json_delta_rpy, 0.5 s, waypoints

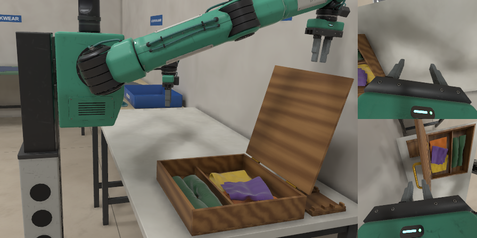R 770 -273 1316, -6 0 -100, -100 -1 6, 24. L 394 199 1084, 1 0 -100, 33 95 0, 70. Base. Camera -6 -1226 1378, 29 92 -24, 96 -29 4

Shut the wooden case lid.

{"right": {"position": {"x": 3.9, "y": 1.3, "z": -76.8}, "rotation": {"roll": 0.1, "pitch": 3.7, "yaw": 0.3}}, "left": {"position": {"x": 0.1, "y": 0.1, "z": 0.0}}, "base": {"forward": 0.0, "left": 0.2, "turn_left": 0.0}}
